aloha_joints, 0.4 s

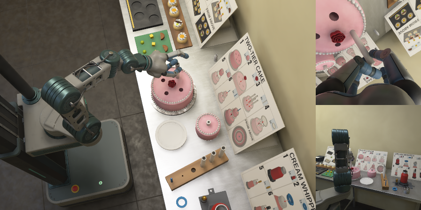R joints 38 -76 -6 127 21 14 13, 610 72 1015, 73 13 -67, 66 14 74, 14, tips 0 28 121, 15 0 160, 0 62 157, -16 0 161. Torso joints 526. Base. Camera 471 -631 2286, 2 40 -92, 97 -21 -7
[0.668, -1.318, -0.110, 2.210, 0.359, 0.249, 0.220, 0.09, 0.000, 0.028, 0.121, 0.015, 0.000, 0.160, 0.000, 0.062, 0.157, -0.016, 0.000, 0.161, 0.526, 0.000, 0.000, 0.000]

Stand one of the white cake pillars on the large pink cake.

[0.666, -1.311, -0.028, 2.294, 0.345, 0.093, 0.274, 0.09, 0.000, 0.029, 0.121, 0.004, 0.000, 0.155, 0.000, 0.062, 0.157, -0.004, 0.000, 0.156, 0.526, 0.000, 0.000, 0.000]
